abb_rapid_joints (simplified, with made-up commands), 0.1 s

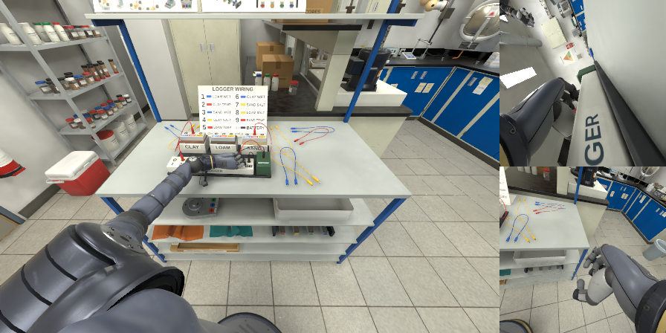R joints 53 64 -18 114 80 -90 43, 497 -302 301, 0 35 -94, 100 0 0, 15, tips 17 26 106, 17 68 108, 6 44 74, -9 40 66, -22 39 60. L joints 13 45 -4 74 128 -49 -161, 630 395 67, 97 -6 -23, 3 99 -16, 0, tips 12 -37 105, 19 -55 109, 7 -45 63, -10 -43 56, -22 -42 51. Torso joints 712. Base. Head 31 42. Camera 119 41 570, 64 38 -67, 52 -86 0
T_ROB_R: MoveAbsJ [53.3,64.0,-18.4,114.0,80.1,-90.0,43.2], v10, fine, tool0;
T_ROB_R: g_MoveTo 14.8;
T_ROB_R: Set_thumb [17.5,26.1,106.5];
T_ROB_R: Set_index [17.2,68.1,107.6];
T_ROB_R: Set_middle [6.4,43.6,74.4];
T_ROB_R: Set_ring [-9.5,39.8,65.7];
T_ROB_R: Set_little [-21.5,39.2,59.8];
T_ROB_L: MoveAbsJ [13.5,44.6,-4.2,73.9,128.5,-48.7,-161.4], v10, fine, tool0;
T_ROB_L: g_MoveTo 0.0;
T_ROB_L: Set_thumb [11.8,-36.7,105.5];
T_ROB_L: Set_index [18.9,-55.3,108.8];
T_ROB_L: Set_middle [6.6,-45.2,63.1];
T_ROB_L: Set_ring [-10.3,-42.7,55.7];
T_ROB_L: Set_little [-21.8,-41.6,51.1];
Set_torso [711.9];
Set_base [0.0,0.0,0.0];
Set_head [31.1,42.1];

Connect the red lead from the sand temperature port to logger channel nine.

T_ROB_R: MoveAbsJ [54.0,63.4,-18.9,113.7,79.7,-90.4,43.2], v30, fine, tool0;
T_ROB_R: g_MoveTo 15.2;
T_ROB_R: Set_thumb [17.4,26.2,106.5];
T_ROB_R: Set_index [17.5,67.7,107.5];
T_ROB_R: Set_middle [6.7,43.7,74.2];
T_ROB_R: Set_ring [-9.5,40.5,65.4];
T_ROB_R: Set_little [-21.4,39.3,59.9];
T_ROB_L: MoveAbsJ [13.9,44.4,-4.6,72.8,128.1,-49.1,-161.6], v80, fine, tool0;
T_ROB_L: Set_thumb [15.8,-45.7,100.5];
T_ROB_L: Set_index [20.9,-44.3,102.8];
T_ROB_L: Set_middle [6.6,-45.3,63.1];
T_ROB_L: Set_ring [-10.6,-42.6,55.7];
T_ROB_L: Set_little [-21.4,-41.5,51.1];
